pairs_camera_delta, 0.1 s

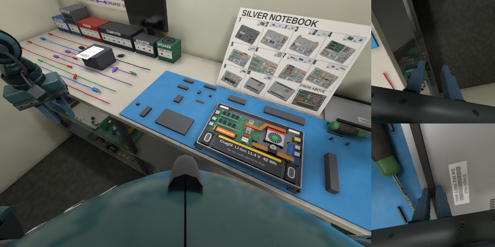R 662 23 516, -2 64 77, 47 -67 57, 12. L -367 -23 452, 1 63 78, -82 45 -35, 30. Base. Head 0 52. Camera 440, 0 -62 -78

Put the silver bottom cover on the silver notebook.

R: position x=+0 y=-2 z=-3 rotation rx=+0.0 ry=+0.0 rz=+0.0 grip=-12 | base forward=+0 left=+0 turn_left=+0.0
